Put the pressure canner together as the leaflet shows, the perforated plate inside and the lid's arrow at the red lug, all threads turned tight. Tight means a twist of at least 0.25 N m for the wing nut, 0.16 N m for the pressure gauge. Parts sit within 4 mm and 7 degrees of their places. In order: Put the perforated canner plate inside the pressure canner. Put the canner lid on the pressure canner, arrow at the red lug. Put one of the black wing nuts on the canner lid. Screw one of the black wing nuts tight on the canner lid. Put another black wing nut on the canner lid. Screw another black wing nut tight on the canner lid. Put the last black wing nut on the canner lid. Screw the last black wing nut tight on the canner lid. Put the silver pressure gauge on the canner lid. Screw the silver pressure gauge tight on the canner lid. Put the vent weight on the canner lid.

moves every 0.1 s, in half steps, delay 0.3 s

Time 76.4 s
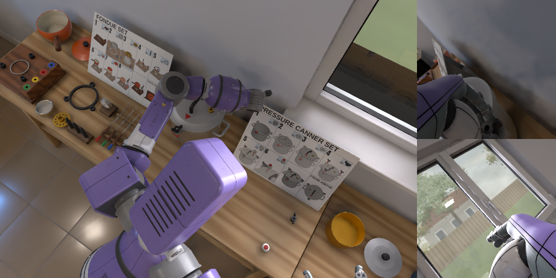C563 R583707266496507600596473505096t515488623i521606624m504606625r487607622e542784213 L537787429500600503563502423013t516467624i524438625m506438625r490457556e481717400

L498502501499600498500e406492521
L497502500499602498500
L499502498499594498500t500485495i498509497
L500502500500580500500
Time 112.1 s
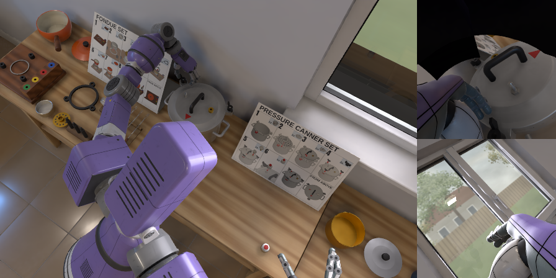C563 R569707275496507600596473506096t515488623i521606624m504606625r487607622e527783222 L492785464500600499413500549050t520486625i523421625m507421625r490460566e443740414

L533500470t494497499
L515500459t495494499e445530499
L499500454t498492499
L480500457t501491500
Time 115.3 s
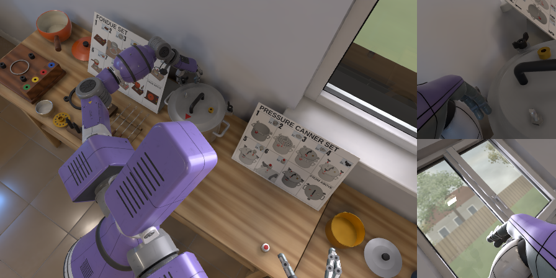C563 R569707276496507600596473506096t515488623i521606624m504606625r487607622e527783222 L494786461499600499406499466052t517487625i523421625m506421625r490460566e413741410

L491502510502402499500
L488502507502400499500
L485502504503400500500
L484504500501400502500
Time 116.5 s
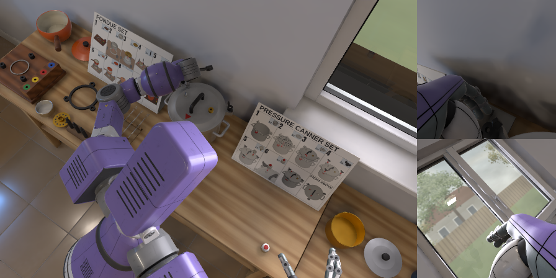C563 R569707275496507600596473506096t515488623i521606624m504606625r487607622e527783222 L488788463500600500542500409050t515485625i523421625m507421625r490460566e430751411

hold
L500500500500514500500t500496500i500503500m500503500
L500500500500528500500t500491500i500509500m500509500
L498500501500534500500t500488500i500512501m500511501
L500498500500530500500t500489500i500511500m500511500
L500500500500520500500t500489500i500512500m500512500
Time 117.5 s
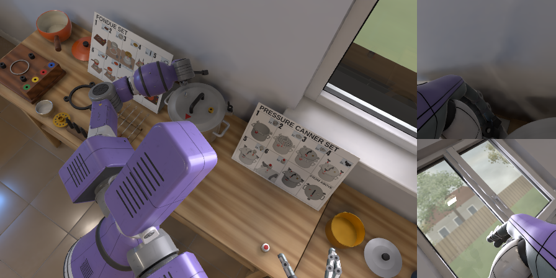C563 R569707275496507600596473506096t515488623i521606624m504606625r487607622e527783222 L488788463500600500519500402018t515470625i524438626m507437625r490460566e423749411

Lt503471488i498513494m499513493r500500497
Lt503473489r500500497
L500498500500506500500t504470487i497514495m499514494r500500497
L500498503500536500500t504469486i497515494m499514493r500500497
L500498503500568500500t504470486r500500497
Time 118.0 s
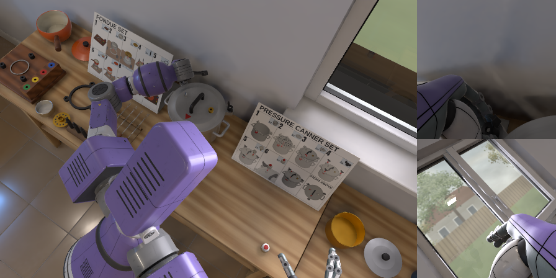C563 R569707275496507600596473506096t515488623i521606624m504606625r487607622e527783222 L488788463500600500519500402013t515468624i524440625m506440624r490460563e423749410

L498500501500586500500t503471487i497514495m500512494r500499497
L498498501499590498500t501473489i497513495r500499497
L500498503499588498500t500474489m501510495
L500500503500586497500t499476490r500499498
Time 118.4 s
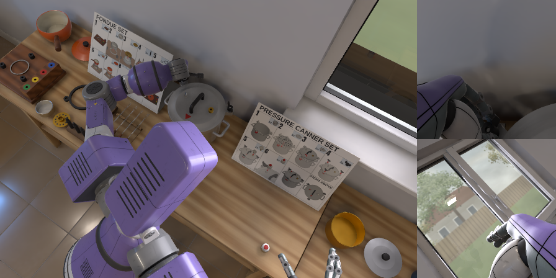C563 R569706275496507600596473506096t515488623i521606624m504606625r487607622e527783222 L488788463499600500479500402012t517467624i524440625m505441624r490459559e413743410

L500498503502588499500t497476491m500509496
L501498504500584500500t495477491i497514495m500508497r500499499
L501498504500580500500t493477491r500499499
L499498506500576500500t491477491m500505497
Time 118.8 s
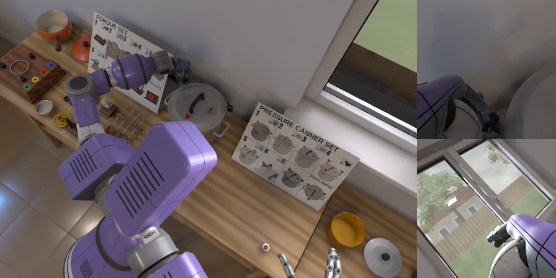C563 R569706276496507600596473506096t515488623i521606624m504606625r487607622e527783222 L488788463500600500432499427012t521467624i524439625m506441624r490458557e406735409

L501500504500576500500t488477491
L503500503500574500500
L504500502500570500500t489477491m500501500
L504500502500564500500t488476490i499518493
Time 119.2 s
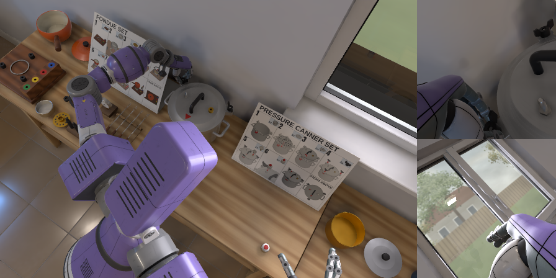C563 R569707275496507600596473506096t515488623i521606624m504606625r487607622e527783222 L488788464499600500403499474012t523468624i522437626m506444623r490457556e412741410

L504500499501560502500t487476490i500517494m500500501
L504500499501558502500
L504500499500554503500t485476490i500516495
L505500496500548503500t485475489i500518494m500501499
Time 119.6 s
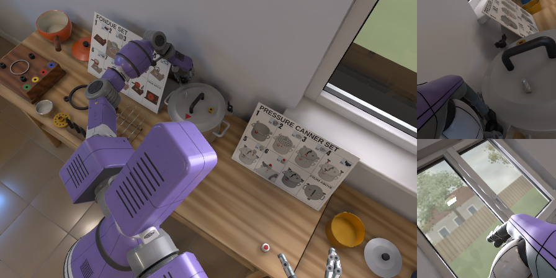C563 R569707275496507600596473506096t515488623i521606624m504606625r487607622e527783222 L488788464501600500402501520012t523468624i522436626m506446623r490457556e427745412

L503500497501530502500t486476490m500506497
L503500497t487477491i499517495
L503500497500506503500
Lt487478491m500501499
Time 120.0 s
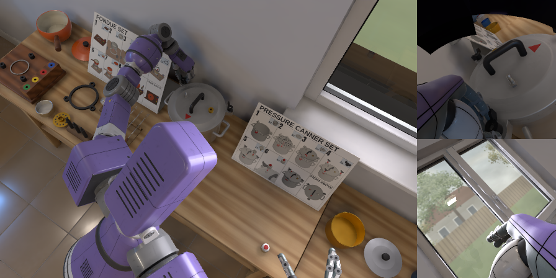C563 R569707275496507600596473506096t515488623i521606624m504606625r487607622e527783222 L489788464501600500414500551012t521467624i523436626m506446623r490457556e441741414

Lt487479492i499515495m500499500
Lt495485495i499511496
L502500499501496502500t496495499i500504499m500501500
L502498499501488502500t499500500i500499500m500501500
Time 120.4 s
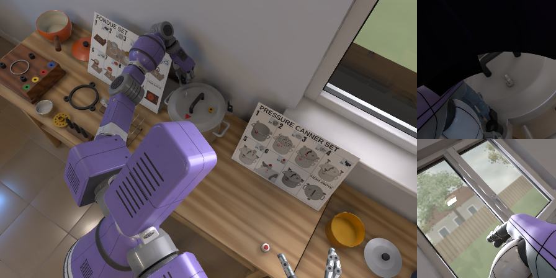C563 R569707275496507600596473506096t515488623i521606624m504606625r487607622e527783222 L489787464500600500415500553011t521468624i523436626m506448622r490457556e442740414

Lt499501500i500498500m500499500
Lt499501500i500498500m500498500
L500500497498500501500t499502500i500497500m500497500
L499500498t497504499i500495500m500492501r500501502
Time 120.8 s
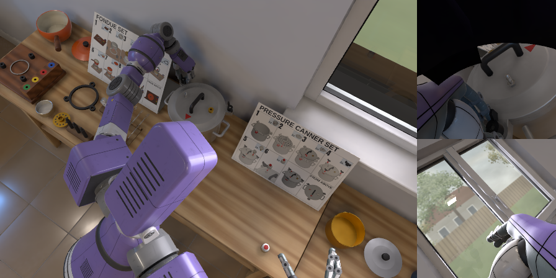C563 R569707275496507600596473506096t515488623i521606624m504606625r487607622e527783222 L489787464500600501412500548013t523470625i523436626m506448622r490457556e439742414

Lt495510499i500491499m500484502r500501505
Lt494509499i500494499m500485502r500503506
Lt496505500m500489502r500502506
Lt498500500r500501505
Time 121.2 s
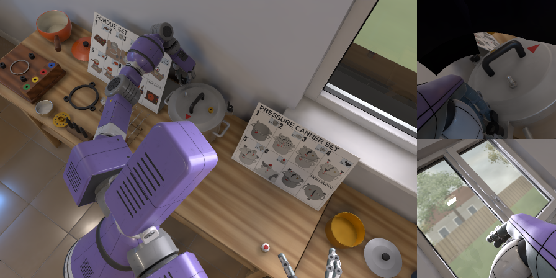C563 R569707275496507600596473506096t515488623i521606624m504606625r487607622e527783222 L489787464500600500412500548027t520476624i523429626m506438623r490458558e439742414

L500496500
L500480500t499499500r500500502
L500462500i500501500m500499500
L497440500501496502500r500500501
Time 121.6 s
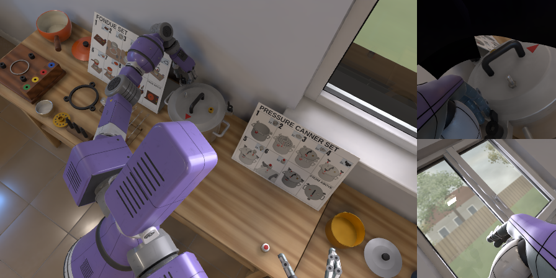C563 R569707275496507600596473506096t515488623i521606624m504606625r487607622e527783222 L489787464499600500412499548038t516480624i523426625m506428625r490460564e439742414

L490428498502488506500e468474506
L471430496508470516500
L448438491515450524500
L432452487523436528500
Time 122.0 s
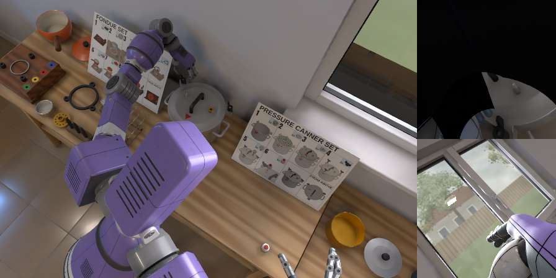C563 R569707276496507600596473506096t515488623i521606624m504606625r487607622e527784222 L489778464498600501411498546038t515480624i523427625m506427625r490460566e436738415

L423464483527430527500
L414476481533430524500
L405484480538434518500
L391496479540440508500e384366422
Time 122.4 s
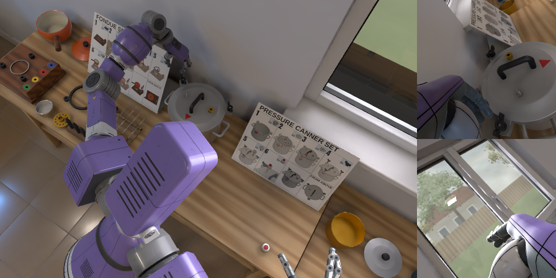C563 R569706276496507600596473506096t515488623i521606624m504606625r487607622e528784222 L474766462476596511403476503038t515480624i523427625m506427625r490460566e412732411

L379504476540446498500e395368402
L370516475531454487500e411396392
L370526475521462478500e426428395
L373536481507464471500e438460406
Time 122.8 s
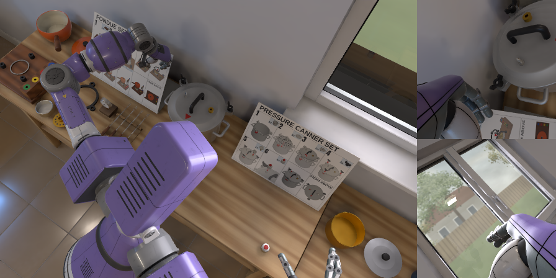C563 R569706275496507600596473506096t515488623i521606624m504606625r487607622e527783222 L455764459461589522413473459038t515480624i523427625m506427625r490460566e388707396

L378550484496464467500
L382568486488466463500
L393576487484470462500
L407592491481474464500e471552477
